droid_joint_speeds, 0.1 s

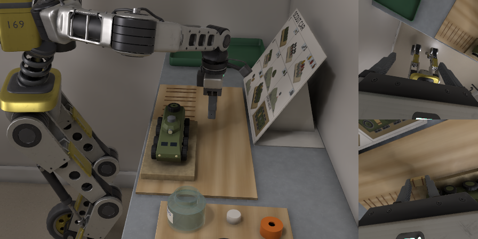R joints 103 55 -116 100 -86 74 60, 450 -283 72, 1 0 -100, -29 -96 0, 36. L joints 140 44 -100 115 -47 98 -109, 307 152 342, 0 0 -100, 0 -100 0, 110. Torso joints 373. Base. Camera 178 -1336 662, 15 86 -50, 99 -16 1

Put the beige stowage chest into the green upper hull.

[0.34, 0.34, 0.11, 0.33, 0.19, 0.41, 0.96, 0.73, 0.00, 0.00, 0.00, -0.01, 0.00, 0.00, 0.00, 0.00, 0.000, 0.000, 0.000, 0.00]
